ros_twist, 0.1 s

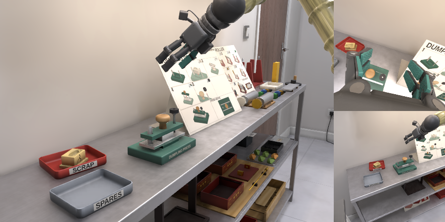R 650 -154 268, 72 -19 -67, -28 -96 -2, 90. Camera 420 768 373, 25 -93 -26, -97 -26 -1

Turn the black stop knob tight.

twist: {linear: {x: -0.001, y: 0.004, z: 0.010}, angular: {x: -0.10, y: -0.05, z: 0.13}}
gripper: {position: 0.090}
